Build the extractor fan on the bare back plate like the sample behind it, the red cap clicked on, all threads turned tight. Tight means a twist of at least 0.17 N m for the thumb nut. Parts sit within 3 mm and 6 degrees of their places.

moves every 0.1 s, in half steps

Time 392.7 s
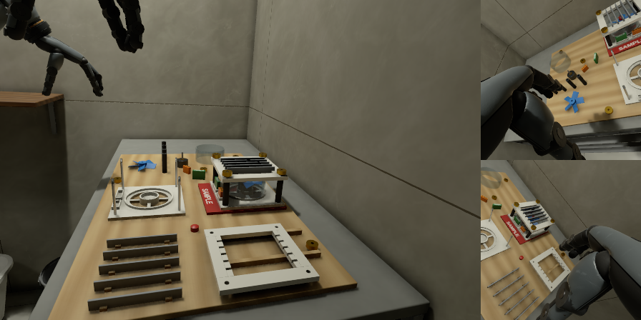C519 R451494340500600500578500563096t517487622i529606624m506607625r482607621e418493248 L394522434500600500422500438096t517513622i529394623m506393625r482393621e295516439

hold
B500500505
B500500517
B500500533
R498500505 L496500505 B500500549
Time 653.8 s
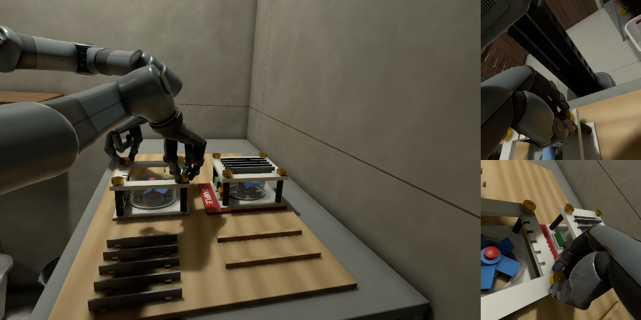C519 R472560399500600501558499582014t515531623i525561623m506562624r487542557e449521289 L430561422500600499584501555013t521469623i525437625m506442623r487458557e379502479

hold
Rt508527489m500486493r500501500
Lt495472489m500508496
R504500498499504498500
R504500500499516498500 L496498500500492500500
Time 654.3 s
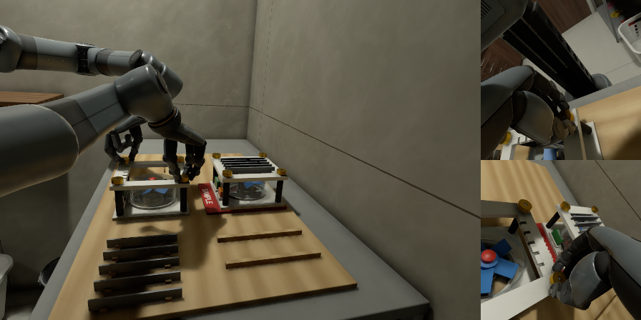C519 R472560399501600501561499580014t515530623i525561623m506561624r486543557e449521289 L430561422500600500585500553013t521469623i525437625m506442624r486457557e380502479

R503498501498528501500 L496498500500484500500
R502500499498534501500 L496498500500480500500t495472488
R504500498499534498500 L497500499501480502500
R504498498499522498500t509528489 L496500497501488502500
L496498497498496501500
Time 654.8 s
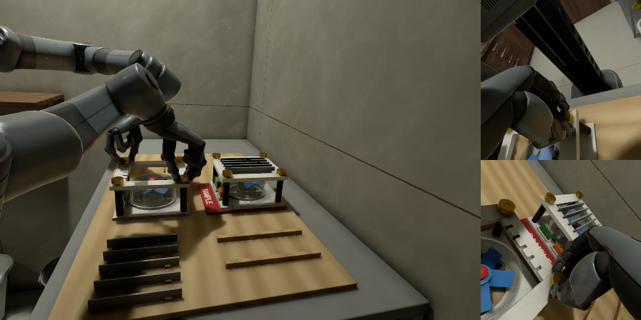C519 R472560399501600500578500562014t514530623i525560623m506561624r486543557e449524293 L429561423499600500575500566014t517469623i525437625m506441624r486457557e377501480

hold
hold
hold
R500500500500500500500 L500500500500500500500
hold
Rt510528489
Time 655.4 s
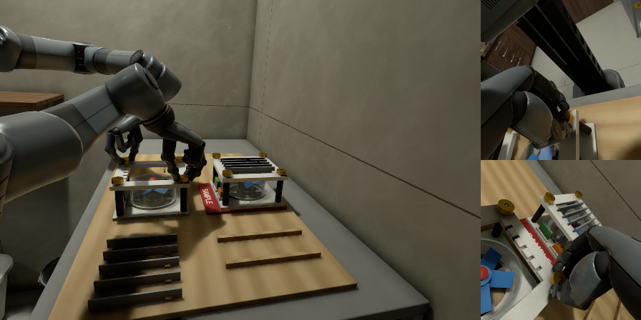C519 R472560399501600500578499562014t515530623i525560623m506562624r486543557e449524293 L430561422499600499575501566014t516469623i525437625m506440624r486457557e376501480

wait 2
R500500500500500500500 L500500500500500500500
hold
Lt501473489m500510495
hold
Rt506519494i499494498m500491496 Lt500482494i499512496m500507497
R502500499500500500500t501505499i500498500m500498499 L497500499502500499500t500496499i500503499m500502499
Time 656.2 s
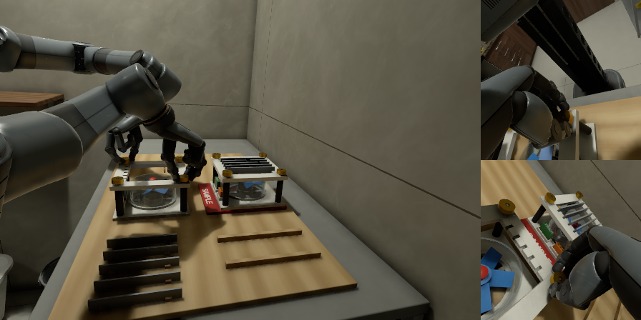C519 R472560399501600500577499563015t516530623i525560623m506562624r486543557e449524293 L430561422499600499574501567014t516469623i525437625m506440624r486457557e376501480

R504500498t500499500i500501500m500501500 L496498497502498499500t500501500i500499500m500499500
R504500498498500501500t500499500i500502500m500501500 Lt499501500i500498500m500498500
Rt501499500i500502500m500502500 L497500499t499501499i500498500m500497500
Rt501498500i500502500m500503500 Lt499501499i500497500m500497500
R499498498t501495500i501506500m500506500r500499502 Lt500505500i501494500m500492500r500501502
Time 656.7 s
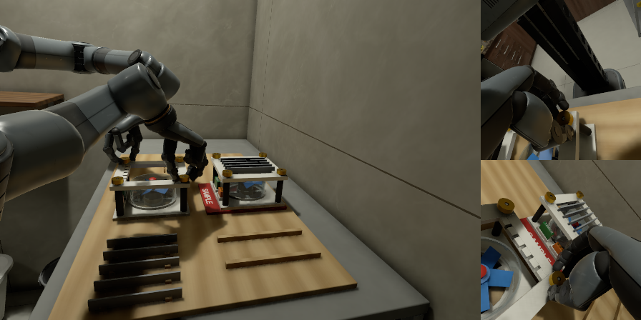C519 R473560399500600499577500564022t516526623i525564624m506565624r486543557e449524293 L429561422499600500574501568022t516473623i525433625m506437624r486457557e376501480

Ri501508501r500498506 L500498500t500505500i500496500m500491500r500502506
R500498500t500497500m500504500r500497507 L500496500t501504501m500494501r500503507
R500492500t501500500i500502501r500499506 L500492500t501501500m500498500r500502506
R497482499t500501500r500500504 L502482499r500500505
R490468498r500500503 L507468501t500499500r500500503
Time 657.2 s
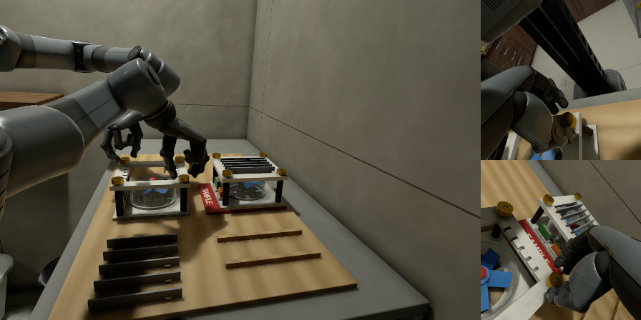C519 R472557399500600499577500563030t517523623i526570625m506570624r487540565e449523293 L430558422500600500574501568031t517477623i526430625m506430624r487460565e376500480

R485460497500492500500 L516462505500492500500
R477468494500470500500 L527470509500470500500
R470482490500448500500 L537480510500450500500
R469490489501436502500 L539486511500440500500
R470492490501432502500 L539490511500436500500
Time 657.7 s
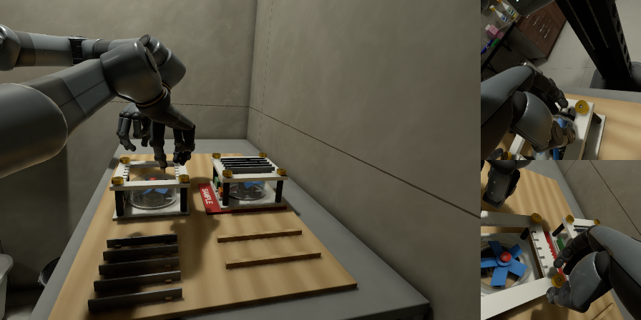C519 R466551397501600500551500586030t517524623i526570625m506570624r487540566e449519287 L437552424499600500548500588030t517477623i526430625m506430624r487460566e373497481

R469494491501432502500 L539492511500434500500e474482507
R470494490501432502500 L538494512499434498500e470478507
R470494490501432502500 L539496511499434498500e471482506
R469494491501432502500 L539498511499434498500
R469496491501432502500 L539498511500434500500
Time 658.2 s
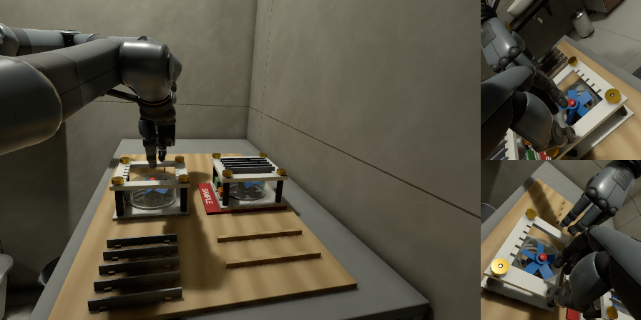C519 R457550394501600501489499599030t517524623i526570625m506570624r487540566e449515283 L448550428500600499486501599030t517477623i526430625m506430624r487460566e366493483

R469496491500432500500 L539498511500436500500
R469496491500432500500 L539500511501436497500
R470498490498432501500 L539502511501436497500
R469498491498430501500 L539504511500438500500
R469500491501432502500 L536508509500448500500
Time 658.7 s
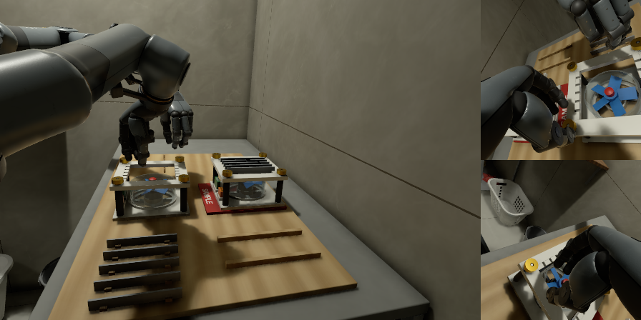C519 R448549391500600501426499567030t517524623i526570625m506570624r487540566e451515291 L460551431499600499428500570030t517477623i526430625m506430624r487460566e363491483

R469502491501432502500 L524516503501472497500
R470502490500434500500e508494547 L510518502
R469502491500436500500e507494544 L501512502
R469506491498446501500e504498538 L498504501500500500500
R478514493497472499500
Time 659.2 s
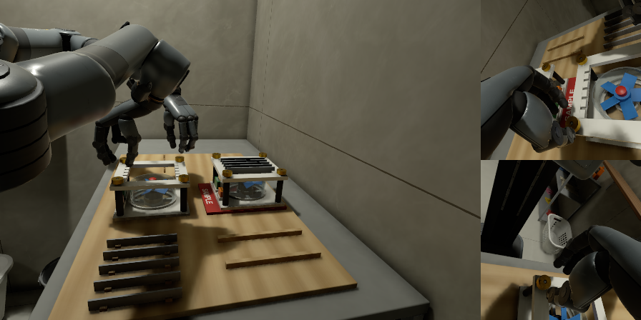C519 R440550389499600501401499517030t517524623i526570625m506570624r487540566e452515302 L463554432500600499423500564030t517477623i526430625m506430624r487460566e364492483

R491518496499492498500
R496512497
hold
hold
R498514501i500499500m500499500e497500499 L503514501t500499500i500501500e507498501
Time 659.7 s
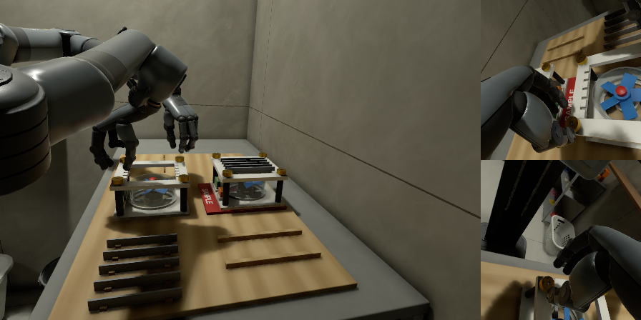C519 R439552388500600501401499516030t517524623i526570625m506570624r487540566e452516302 L463554432500600499423500564030t517477623i526430625m506430624r487460566e364492483

R498530501t500502500i500498500e495506498 L504528500t500498500i500502500
R500534500t501507499i500495499m500497499r500500498 L503532501t501492498i500504499m500503499r500500499
R500532500t500502500i500498500m500499500r500501500 L502530499501500502500t500497500i500503500m500504500r500500501
R500520500t501511498i500494499m500494499r500500499 L500520500t500497500i500505500
R500508500t500502501i500496501m500497501r500500501 Lt500504501m500503501r500500501
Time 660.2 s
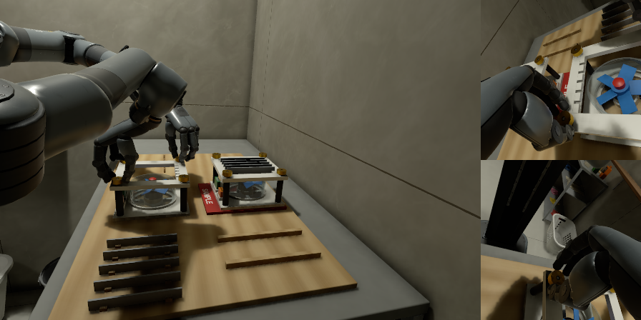C519 R439560389499600501401499516020t517529623i525565624m506566624r487540566e451518302 L463561432499600500423499564022t517473623i525435625m506433624r487460567e366494483

Rt500497501i500496500m500496501 Li500505500m500504501
Ri500501500m500497501 Li500501500m500504500
Rm500495500 L500500500m500505500
Rm500494500 Li500499500m500505500
Rm500494500 Lm500505500
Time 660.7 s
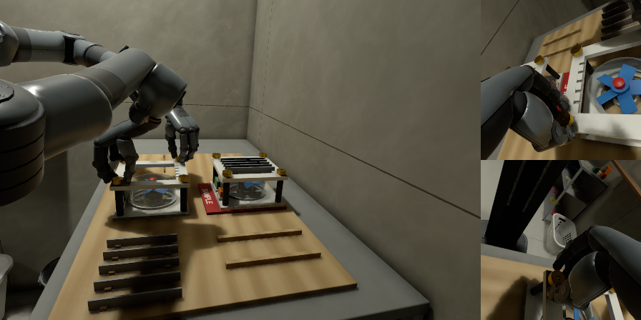C519 R439560389499600501401499516021t517525624i525566625m506561625r487540566e451518302 L463561432499600500423500564022t517476624i525436625m506439625r487460567e366494483

Rt501511498i500495499m500496498 Lt501488498i499506499m500504498r500500499
Rt502523493i499489497m500491495r500500497 Lt502477493i499512496m500509494r500500497
Rt503532488i499485495m500487492 Lt503469489i499516494m500513492
Rt502524491i499488496m500489494r500500497 Lt502477492i499513495m500511494r500500497
R499498498500512500500t502519494i499490497m500491495r500500497 L499498498500512500500t503481494i499511496m500509496r500500497
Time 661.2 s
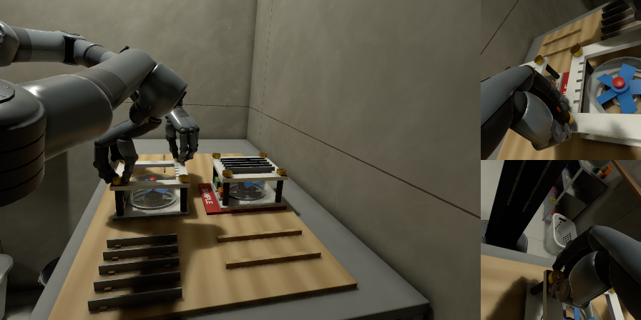C519 R439560389499600501401499517014t517531623i525563624m506559624r487540563e451518302 L463561432499600500424499565015t516470623i525438624m506440624r487460564e366494483

R497498499500528500500r500500497 L500498500500528500500r500500497
R497498499500536500500 L500498500500536500500i499512496r500500497
R499498498500538500500m500491496r500500497 L497498499500536500500t502480493r500500497
R500498500499538498500t504519494 L497498499500538500500t500479493i499513496
R498498501499538498500t505521493i499490497m500489495r500501497 L497498499500538500500t500476492i499515495m500510496r500499497
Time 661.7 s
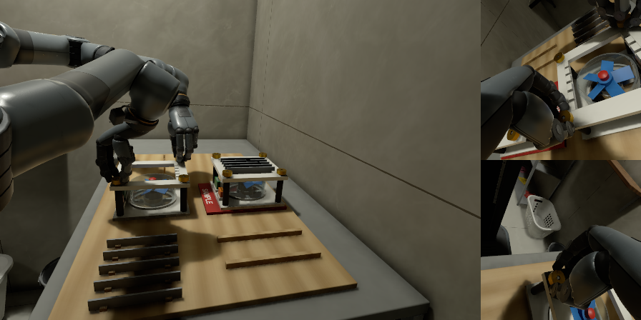C519 R439560389500600500411500546015t515530623i525563624m506560624r487540559e450520294 L463561432499600500447500585014t520470623i525437625m506441624r487460559e370497482

R497498499502526499500t506524491i499488496m500488494 L499498498500526500500t500475490i499517494m500511495
Rt506527489i499487495m500487493 L499498498500512500500
R499498498500502500500t506528489i499486495r500501499 L497498499t499475490r500499499
Lt498475490
Rt507527489r500501499
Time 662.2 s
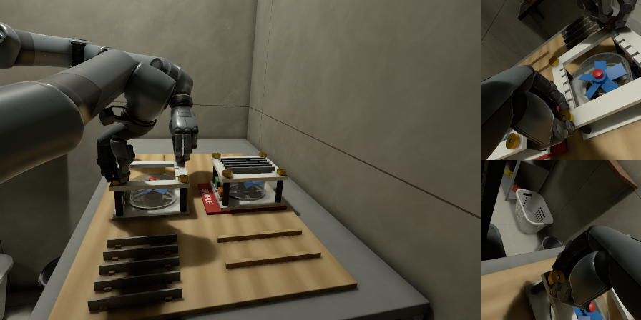C519 R439560389500600500417500556014t515531623i525563624m506560624r487542557e449520291 L464561432499600500458500591013t520469623i525437625m506441624r487458557e373498481

hold
hold
hold
hold
R499498498500518500500 L497498499502518499500t497476490m500510495r500499499
R497498499500534500500 L497498499502538499500
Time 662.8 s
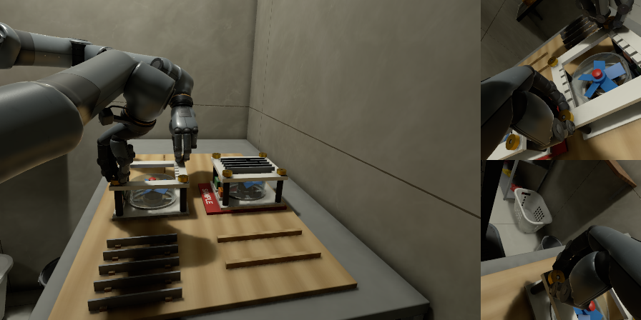C519 R439560389500600500420500560014t516531623i525563624m506560624r486542556e449520289 L464561432500600500462500593013t520469623i525437625m506441624r487458557e374499481

R498498496500538500500e493494468 L497498499500544500500
R499498498499538498500 L498498501500542500500
R499498498501538497500 L498498501500526500500t495476490i499518493
R499498498502536499500
R497498499500522500500t508526490i499485495m500488495 L497498499
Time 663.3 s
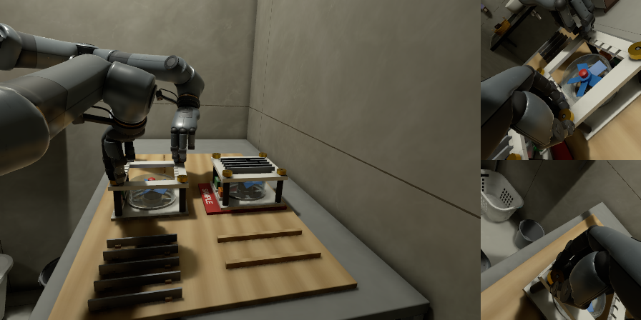C519 R439560388500600501446500584012t515532622i525564624m506558623r486542556e446520281 L464561432500600499489501599013t520468622i525436625m506441624r486457556e380502479

L498498501503502501500
hold
Rt509525490i499483494m500492497
Rt506519493i499487495m500494497
R499498498500500500500t502507498i500495499m500498499 Lt494477491i499520493m500509496
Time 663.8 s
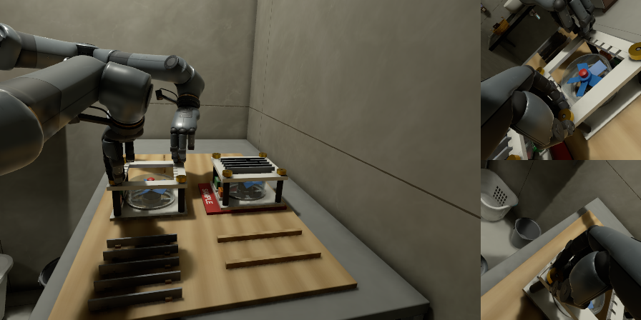C519 R438560388500600500448500586012t516532622i525565625m506556623r486542556e446520281 L463561432499600500489500599013t520468622i525435625m506441624r486457556e380502479

R499498498500498500500t499500500i500501500m500501500
Rt500499500i500501500m500502500
Rt500498500i500501500m500502500
Rt500498500i500501500m500502500
Rt500494500i500505500m500508500r500499502 Lt499475491i498523492m500511496
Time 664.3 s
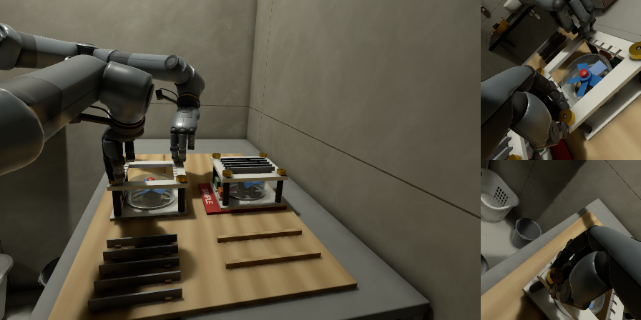C519 R439560388500600501447500585017t515530623i525568625m506559623r486542556e446520281 L463561432499600500490500599010t510466621i525436625m506443623r486457556e380502478

Rt501494501i501506500m500512501r500499505 Lt506477492i498523492m500510496
Rm500512501r500499505
R496498497t501497501i500500499m500506501r500499506 Lt508476491i498525490m500511495
R494496496500494500500i500497500m500501500r500499505
R495496498500464500500m500498500r500499505 Lt509475491
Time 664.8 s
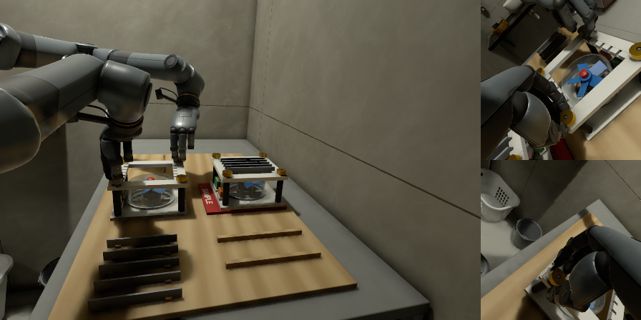C519 R438559388500600500447500585032t516524624i526572624m506572624r487541563e446520281 L463561432499600501490499599008t510466621i525437625m506445624r486457556e380502479

R498496501500432500500
R502498504500414500500m500499500
R502502504500416500500t501504500i500497500m500498500 Lt510474490m500507496
R501502502500450500500t501506500i499494500m500495500
R500502500
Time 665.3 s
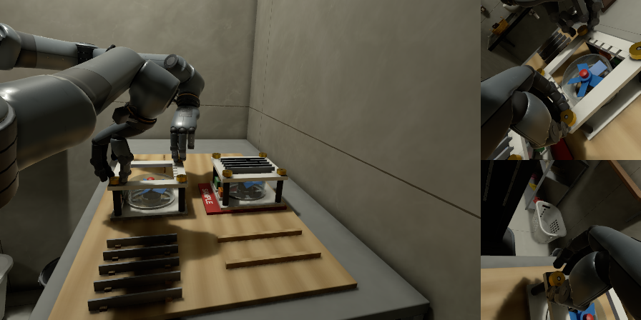C519 R438559388500600501407500537027t517525624i526569625m506569624r487540567e450519295 L463561432499600501490499599008t511466622i525437625m506446624r486457556e380502479

Rt500505500i499494500m500495500 Lt511474490i498525490
R500500500498502501500t500505500i499494500m500495500
Rt500505500i499494500m500501500
Rt500501499i500498499m500499499
Rt501513496i500494498m500494498r500500499 Lt511474489i498526489m500505497
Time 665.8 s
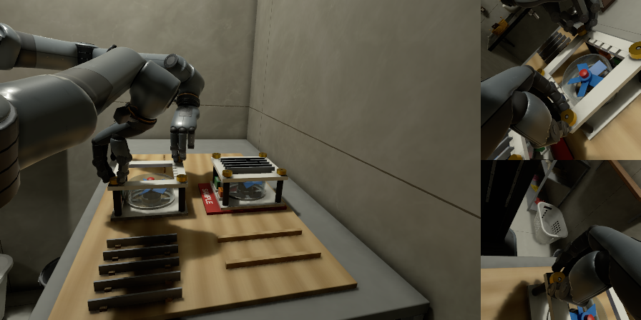C519 R438559388500600501407500536018t517530624i525562625m506565624r487540567e450519296 L463560432500600501490499599008t512466622i525436626m506447623r486457556e380502479

R501502502t502523491i499489495m500488495r500500497
Rm500489496
Ri499489496m500489496r500500497 Lt512474490i498527489m500504499
R501500502500510500500t502525491i499487496m500487495r500500497 L498506501498500501500t506476490i498522492m500510495
R502504504500524500500r500500497 Lm500508496
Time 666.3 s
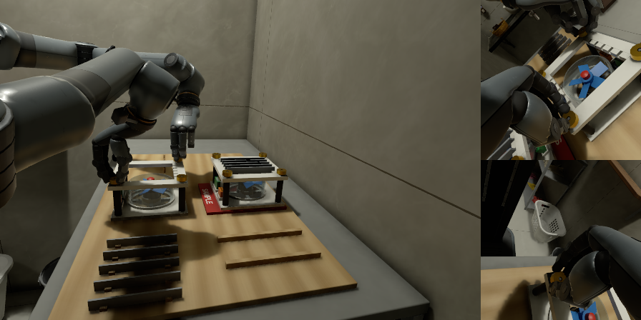C519 R438560388500600501409500541014t516532623i525561624m506564624r487540562e450519295 L464560432500600500490500600001t515462622i525440625m506450622r486457556e380501478

R502504504500534500500r500500497 Li498519493
R502504504500538500500t504528489i499486495m500486494r500500497 Lt506474488i498520493m500508495
R502504504500540500500t506530487m500485493 L499510503
R504504503499540498500m500484493r500501498
R505504504499530498500r500501498e496494475
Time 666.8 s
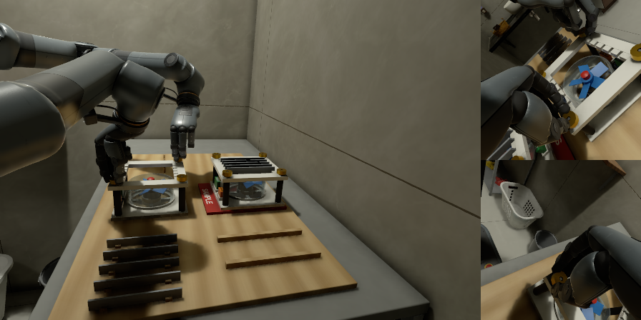C519 R437560387500600500426500567013t513532623i525559624m506565624r487540559e448520286 L464560432500600500490500600001t515462622i525439626m506451622r486457556e380502478

R505504504500514500500t510530488
hold
Rr500501499
hold
R502502504500500500500
Rt511530487r500501500
R502502504
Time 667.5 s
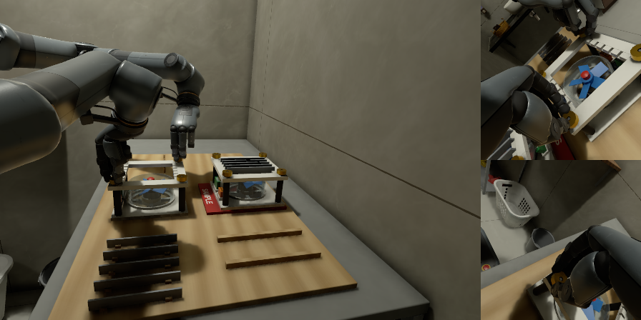C519 R437560388500600501429500571014t513532623i525559624m506564624r487542557e448519285 L464560432500600500490500600001t515462622i525439626m506451622r486457556e380502478

hold
R501500502500500500500
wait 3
R502502504t508522492i499491496m500488495
R505504504t502507499i500497499m500496499
Rt500499500i500501500m500501500
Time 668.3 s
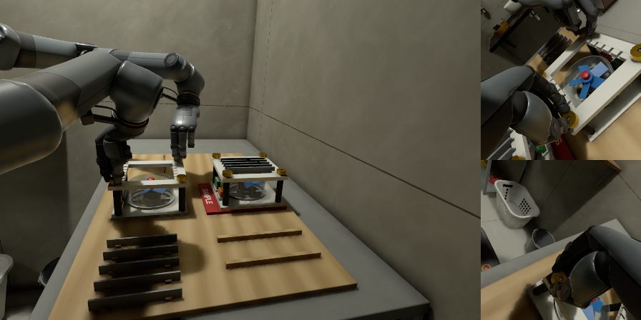C519 R437560388500600501429499570015t515531623i525560624m506565624r486543557e448519285 L464560432500600500490500600001t515462622i525439626m506451622r486457556e380502478

Rt500499500i500501500m500501500
Rt500499500i500502500m500502500
Rt500498500i500502500m500502500
Rt501494500i501508500m500507500r500499502
Rt502493500i501509500m500506500r500499505 Lt505473488m500507496
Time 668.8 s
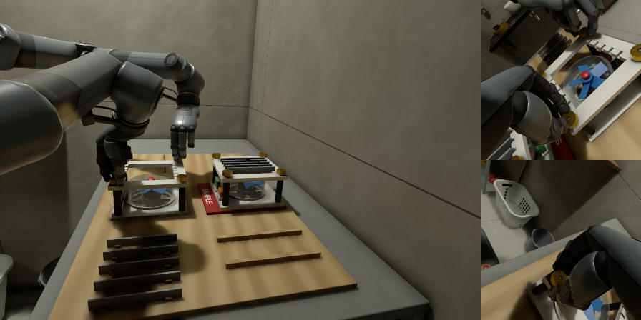C519 R437560388500600501429499571023t514527623i525564625m506568625r486543557e448519285 L464560432500600500490500600001t515462622i525439626m506451622r486457556e380502478

R505500504t502496500i501509500m500503500r500497507
R505498506500496500500i500503500m500499500r500498506
R505496504500476500500i500499500m500498500r500499505
R501498502500456500500
R501500502500446500500
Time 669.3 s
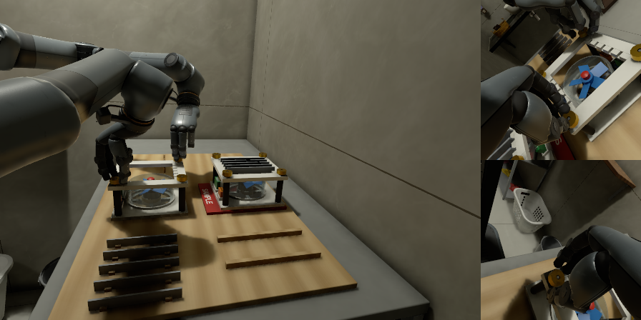C519 R438560388500600501415500553031t516523623i526570624m506570625r487540566e449519290 L464560432500600500490500600000t515462622i525439626m506450622r486457556e380502479

R501502502500446500500t501503500i500498500m500497500r500500501
R501504502500468500500t501505500i500496500m500495500
R503504501498492501500i500496500m500495500
Rt500504500i500496500m500495500 Lt505476489i498519493m500507496
R501502502t500504500i500496500m500495500
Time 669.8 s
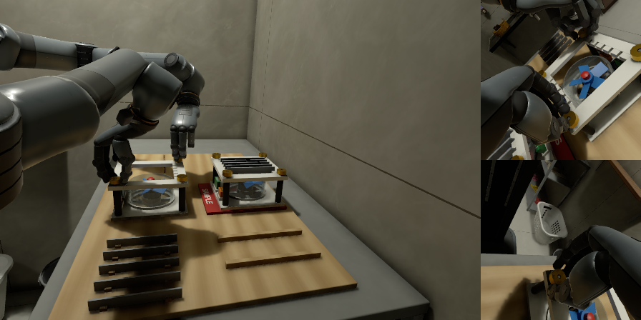C519 R438560388500600501407499536021t517528623i525566625m506565625r487540566e450519296 L464560432500600500490500600000t515462622i525439626m506450622r486457556e380502479

Ri500495500m500499500
Rt500500499i500499500m500499500
Rt501511496i500495498m500494497r500500499
Rt502522492i499490496m500489495r500500497
Rt502521494
Rr500500497
R504500503t502519494r500500497
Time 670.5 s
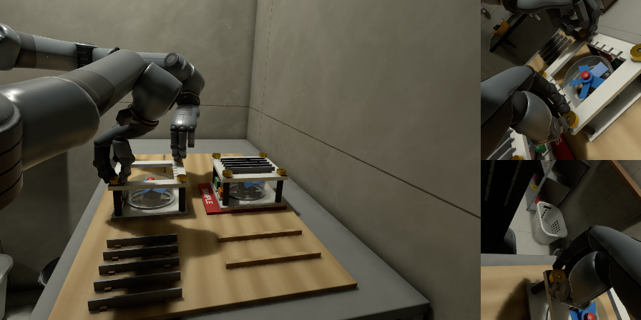C519 R438560388500600501407499536016t517531623i525564624m506563624r487540563e450519296 L464560432500600500490500600000t515462622i525439626m506450622r486457556e380502479

R504502503t502520493i499490497m500490496r500500497
Rt502520493i499489497r500500497
R502502504t502523491i499487496m500488495r500500497
Rt502526490i499486495m500487494
Rt503526489i499485495r500501498
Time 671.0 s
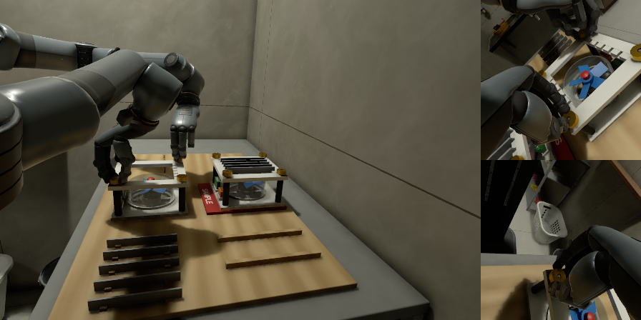C519 R438560389500600501407499536015t517532623i525564624m506562624r487540559e450519297 L464560432500600500490500600000t515462622i525439626m506450622r486457556e380502479

R502502504500508500500
R502502504500522500500r500501499
R502502504500532500500
R502502504499536498500r500501499
R502502504501538497500
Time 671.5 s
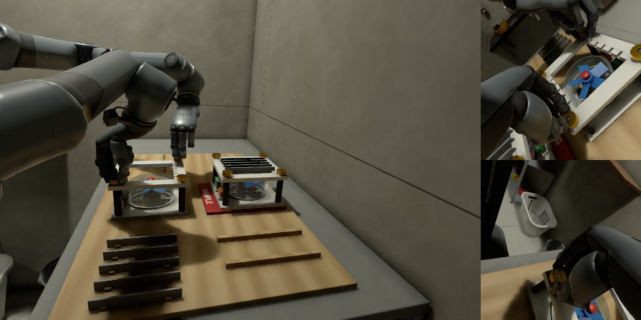C519 R438560388500600500416500555014t515532622i525564624m506562624r487541557e449520291 L464560432500600500490500600000t515462622i525439626m506450622r486457556e380502479

R503502505502538499500
R503502505500532500500e494498476
R505502504500518500500
R505502506
Rt509526490r500501499
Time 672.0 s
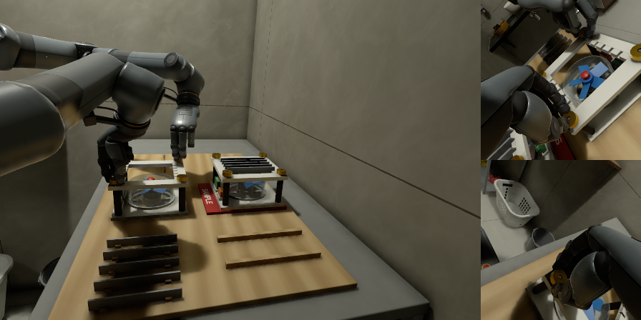C519 R438560388500600500429500571014t513532622i525563624m506562624r487542557e448519286 L464560432500600500490500599000t515462622i525439626m506450622r486457556e380502478

hold
R505500506502510499500 Lt504475488m500506497r500500501
R505498506500524500500
R505498504500528500500t509527490
hold
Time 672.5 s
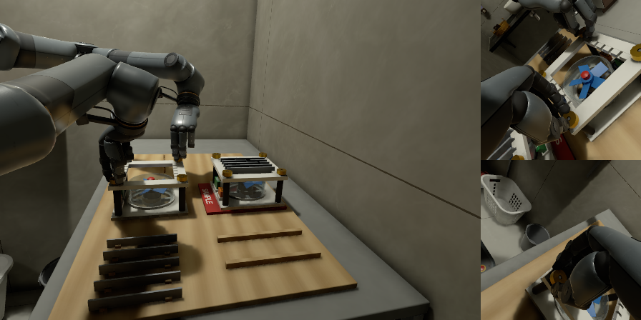C519 R438560388500600500437500577014t513532622i525563624m506562624r486543556e447520283 L464560432500600500490500599000t514462622i525440626m506451622r486457557e380502479

R505498506501506497500
R505498506t510527489
hold
R501502502500500500500 L501502502500500500500
hold
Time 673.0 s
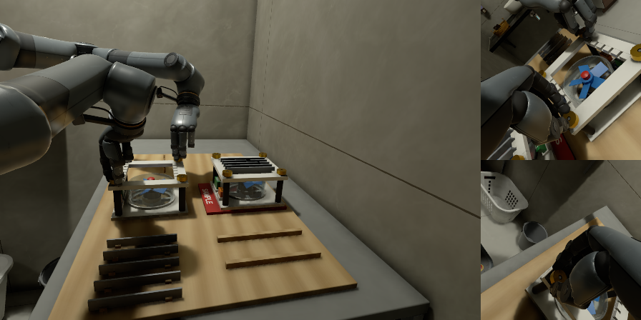C519 R438560388500600500439500580014t515532623i525563624m506562624r486543556e447520283 L464559432500600500490500599000t514462622i525440626m506451623r486457557e380502479

R502500504 Lt504477489i499517494m500505497
Lt506480492i499516494m500507496
R501500502500500500500 L501500502t506479491
Lt506478490i499516493m500507495
Lt506477489i499517493m500507495
hold
Lt507477489
R500500500500500500500 L500500500500500500500
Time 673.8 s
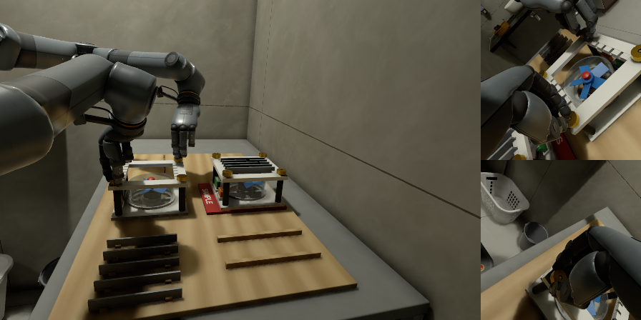C519 R438560388500600500439500579014t516532623i525563624m506562624r486543556e447520283 L464559432500600500490500600000t514461622i524443625m506452621r486457557e380502479

Lt507477488m500506496
Lr500500499
Lt507478488
R501500502t506518494i499491497m500492497 L498502501t507479490i499516493m500504497
R504498503t501504499i500498499m500498499 L497508499502496499500t506490495i499507496m500496500r500501503
R506498504500504500500t500499500i500501500m500501500 L496514500503494501500t504508500i501493499m500483503r500502508
Rt500499500i500501500m500501500 Lt504517502i501486500m500476504r500501507
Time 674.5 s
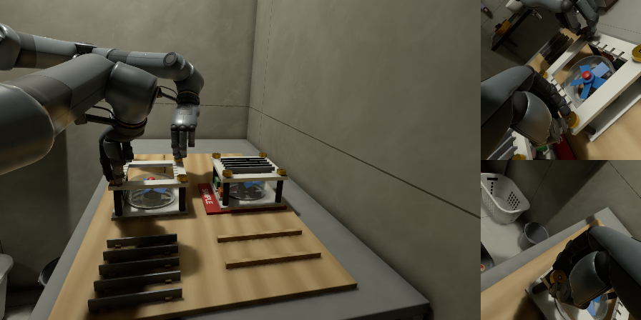C519 R438560388500600500439500579017t516530623i525565624m506563624r486543556e447519284 L464559432500600500488500599001t514463621i524443624m506447622r487458559e380502479

Rt500499500i500501500m500502500 Lt504518502i501485500r500501506
Rt500498500i500501500m500503500 Lt502517502i501485501m500490501r500501504
Rt500494500i500504500m500505500r500499503 Lt501511501i500495500m500498500
R500498500t501494500i501505500m500505500r500499505 Lt499501501i500500501
R500496500r500499505 L499496498t499497501m500501500r500500501
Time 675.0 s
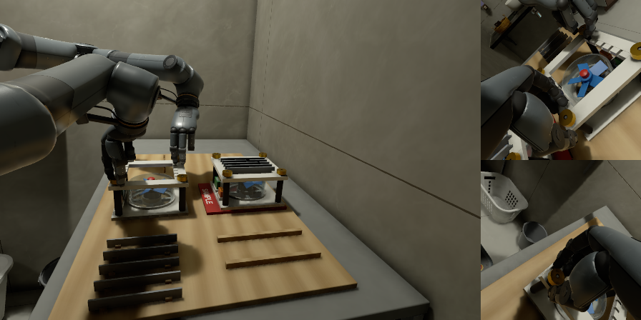C519 R439560389500600500439500580027t516525623i526569624m506568624r487542558e447519284 L463561432500600501488499599038t518482623i526428625m506428625r487460566e379502479

R500492500i500501500r500499505 L499492498t499495500i500502500
R499484498r500499505 L501484502
R504472494r500499505 L497470508t499497500m500501500
R514468484502502499500 L492460520500492500500
R535478462503510501500 L482466543500470500500t500499500
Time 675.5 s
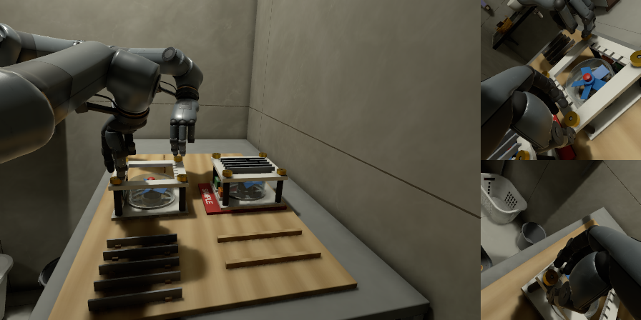C519 R440555387501600501440500580030t517523623i526570624m506570624r487541566e447517282 L463555434500600501485499599031t517477623i526430625m506430625r487460567e377499480

R550494445504518503500 L472476564500450500500
R556506438505524504500 L468482573498440501500
R556516438505526504500 L468486575497436499500
R553530441504526503500 L470490574500434500500
R547544447504524503500 L470492574500434500500
